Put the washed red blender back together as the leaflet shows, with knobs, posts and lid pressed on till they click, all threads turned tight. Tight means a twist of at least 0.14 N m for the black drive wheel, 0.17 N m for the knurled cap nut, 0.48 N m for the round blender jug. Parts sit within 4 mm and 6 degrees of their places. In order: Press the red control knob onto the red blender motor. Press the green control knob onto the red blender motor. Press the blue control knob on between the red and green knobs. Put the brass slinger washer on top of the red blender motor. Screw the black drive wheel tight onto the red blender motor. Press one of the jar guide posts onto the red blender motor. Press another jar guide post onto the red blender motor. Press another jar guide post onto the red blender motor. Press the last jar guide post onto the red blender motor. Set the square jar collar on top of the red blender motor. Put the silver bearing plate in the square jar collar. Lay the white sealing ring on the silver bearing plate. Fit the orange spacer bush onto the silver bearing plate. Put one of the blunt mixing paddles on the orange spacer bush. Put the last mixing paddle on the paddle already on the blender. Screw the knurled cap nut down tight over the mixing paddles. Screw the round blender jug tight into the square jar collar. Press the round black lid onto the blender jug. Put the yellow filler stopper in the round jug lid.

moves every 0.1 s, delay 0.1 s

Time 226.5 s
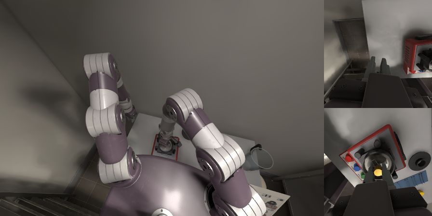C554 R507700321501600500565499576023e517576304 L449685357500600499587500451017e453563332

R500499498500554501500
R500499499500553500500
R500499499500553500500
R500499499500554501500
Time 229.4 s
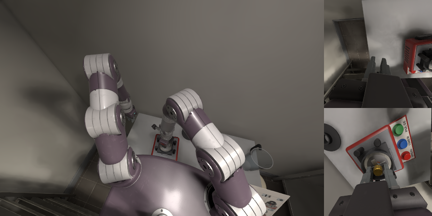C554 R507700321500600500474500403033e517576305 L449686357500600499587500451017e453563332

R501499498500449500500
R501499498500448500500
R500499499500448500500
R500499499499449500500
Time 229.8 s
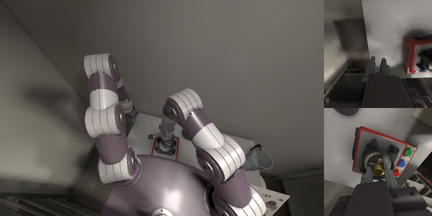C554 R507700321500600500550500413033e517576305 L449686357500600499587500451017e453563332

R501500499499449500500
R501500499500449500500
R501499499500449500500
R501499498500448500500
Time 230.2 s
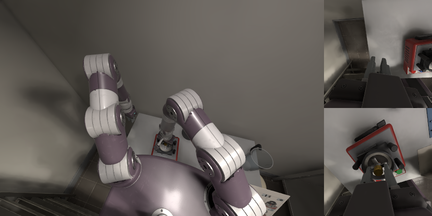C554 R507700321501600499596499473033e517576305 L449686357500600499587500451017e453563332

R501499498500448500500
R500499499500449500500
R500499499500449500500
R501500499500448500500
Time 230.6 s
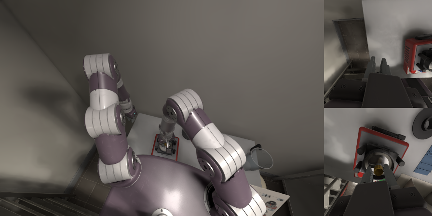C554 R507700321501600500588500548033e517576305 L449686357500600500587500451017e453563332

R501500499500448500500
R501499499500452500500
R501499499500471500500
R501499498500490500466
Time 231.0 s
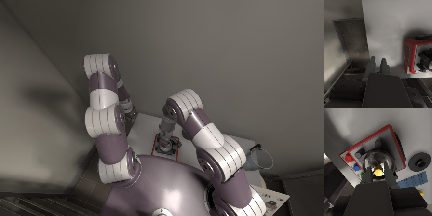C554 R507700321501600500532500595033e517576305 L449686357500600500587500451017e453563332

hold
hold
hold
R500499499500504500500
